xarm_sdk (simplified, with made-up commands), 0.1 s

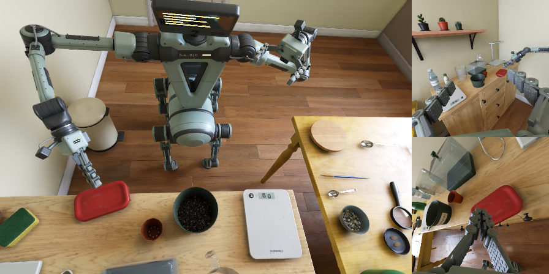R 609 -349 93, 66 35 -66, -31 -68 -67, 1. L 372 213 315, 72 -69 -7, -68 -72 9, 116. Camera 875 -93 762, -52 13 -85, 11 99 9
right.set_servo_cartesian([609.2, -349.1, 93.3, -134.8, -19.7, -43.3])
right.set_gripper_position(8)
left.set_servo_cartesian([372.1, 213.1, 314.6, 126.5, -83.2, 10.0])
left.set_gripper_position(850)

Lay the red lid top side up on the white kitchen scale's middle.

right.set_servo_cartesian([592.5, -346.3, 93.3, -126.9, -16.0, -49.2])
right.set_gripper_position(301)
left.set_servo_cartesian([371.9, 212.9, 314.7, 126.8, -83.2, 9.8])
